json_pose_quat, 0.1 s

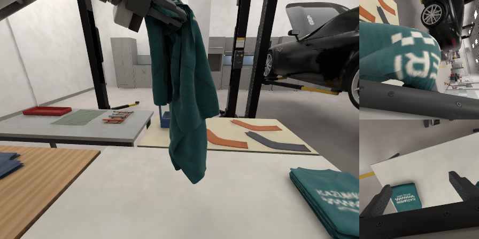R 270 -340 1368, 0 0 -100, 0 100 0, 110. L 533 73 1466, 60 -74 -30, -30 -55 78, 8. Base. Head 8 22. Camera 132 14 1392, 92 13 -38, 14 -99 0
{"right": {"position": [0.270, -0.340, 1.368], "rotation": [0.000, 0.000, -1.000, 0.001], "gripper": 0.110}, "left": {"position": [0.533, 0.073, 1.466], "rotation": [0.472, 0.805, 0.024, 0.358], "gripper": 0.008}, "base": [0.000, 0.000, 0.000], "head": [0.140, 0.385]}

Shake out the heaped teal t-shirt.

{"right": {"position": [0.269, -0.340, 1.368]}, "left": {"position": [0.532, 0.073, 1.516], "rotation": [0.473, 0.804, 0.022, 0.358], "gripper": 0.005}}
